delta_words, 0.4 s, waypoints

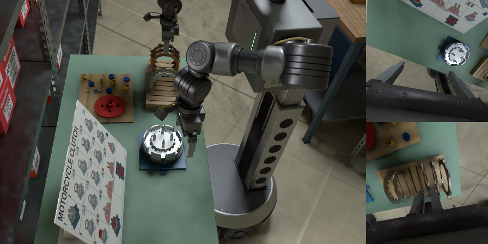R 23 993 1292, 0 100 -3, -4 3 100, 17. L 85 858 710, 0 100 0, -23 0 97, 110. Camera 1151, 7 74 67, 100 -9 0

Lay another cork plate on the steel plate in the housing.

R down 20 near 1 tipaway 0 L right 0
